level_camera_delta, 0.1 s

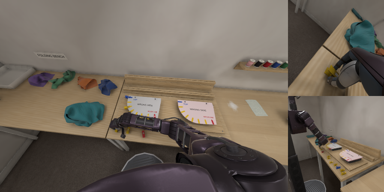R -189 668 212, -1 100 0, -98 0 18, 9, tips 13 23 104, 13 54 105, 6 37 62, -8 34 55, -18 33 50. Base. Head -12 53. Camera 672, 0 80 60, 100 0 0

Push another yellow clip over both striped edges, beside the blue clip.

R500500500500500500494t500504500i501495500m500500499r500500499l500500500 B500500500 E501500
